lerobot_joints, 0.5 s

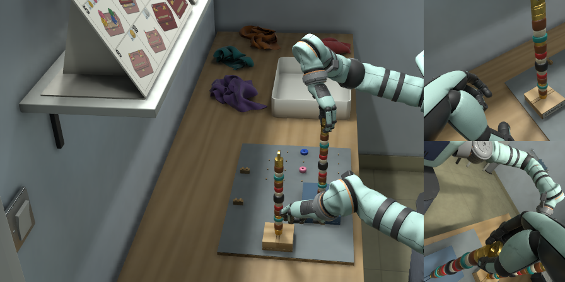R joints 112 39 -41 79 159 -120 3, 500 1 290, 0 0 -100, -42 91 0, 19, tips 13 23 105, 18 54 106, 4 55 105. L joints 76 106 -44 115 121 -58 59, 544 293 196, -1 -42 -91, -100 2 0, 29, tips 13 -11 91, 13 -68 91, 5 -37 62. Torso joints 100. Base. Camera 516 1463 1176, 17 -83 -54, -98 -16 -5
{"right_j1.pos": 111.9, "right_j2.pos": 39.4, "right_j3.pos": -41.2, "right_j4.pos": 79.2, "right_j5.pos": 158.8, "right_j6.pos": -119.7, "right_j7.pos": 2.6, "right_grip.pos": 23, "right_thumb_x.pos": 12.7, "right_thumb_y.pos": 23.2, "right_thumb_z.pos": 104.5, "right_index_x.pos": 18.2, "right_index_y.pos": 54.2, "right_index_z.pos": 105.7, "right_middle_x.pos": 3.6, "right_middle_y.pos": 55.2, "right_middle_z.pos": 105.0, "left_j1.pos": 76.4, "left_j2.pos": 106.2, "left_j3.pos": -43.7, "left_j4.pos": 115.5, "left_j5.pos": 121.0, "left_j6.pos": -58.5, "left_j7.pos": 58.6, "left_grip.pos": 36, "left_thumb_x.pos": 13.4, "left_thumb_y.pos": -10.7, "left_thumb_z.pos": 90.9, "left_index_x.pos": 13.1, "left_index_y.pos": -67.6, "left_index_z.pos": 90.9, "left_middle_x.pos": 5.1, "left_middle_y.pos": -36.8, "left_middle_z.pos": 62.2, "t1.pos": 99.5, "forward.pos": 0.0, "left.pos": 0.0, "turn_left.pos": 0.0}

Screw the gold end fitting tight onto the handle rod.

{"right_j1.pos": 111.3, "right_j2.pos": 41.4, "right_j3.pos": -41.2, "right_j4.pos": 83.3, "right_j5.pos": 152.9, "right_j6.pos": -114.1, "right_j7.pos": 8.0, "right_grip.pos": 0, "right_thumb_x.pos": 14.0, "right_thumb_y.pos": 37.0, "right_thumb_z.pos": 100.0, "right_index_x.pos": 17.6, "right_index_y.pos": 43.9, "right_index_z.pos": 102.1, "right_middle_x.pos": 3.6, "right_middle_y.pos": 51.4, "right_middle_z.pos": 103.4, "left_j1.pos": 76.3, "left_j2.pos": 106.3, "left_j3.pos": -43.7, "left_j4.pos": 115.5, "left_j5.pos": 121.1, "left_j6.pos": -58.3, "left_j7.pos": 58.5, "left_grip.pos": 36, "left_thumb_x.pos": 13.4, "left_thumb_y.pos": -10.5, "left_thumb_z.pos": 90.9, "left_index_x.pos": 12.7, "left_index_y.pos": -67.4, "left_index_z.pos": 90.8, "left_middle_x.pos": 5.1, "left_middle_y.pos": -36.8, "left_middle_z.pos": 62.3, "t1.pos": 99.6, "forward.pos": 0.0, "left.pos": 0.0, "turn_left.pos": 0.0}
